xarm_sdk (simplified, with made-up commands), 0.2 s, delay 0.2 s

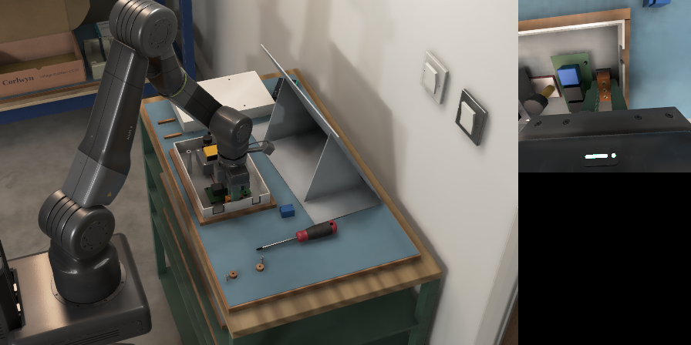R 448 137 48, 0 0 -100, -1 -100 0, 16. Base. Camera 19 -1194 1370, 26 70 -66, 94 -34 1
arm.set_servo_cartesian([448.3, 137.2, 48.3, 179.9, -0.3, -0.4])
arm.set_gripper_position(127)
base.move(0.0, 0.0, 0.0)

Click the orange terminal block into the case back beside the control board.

arm.set_servo_cartesian([447.0, 136.8, 33.8, 179.9, -0.2, -0.5])
arm.set_gripper_position(2)
base.move(0.0, 0.2, 0.0)
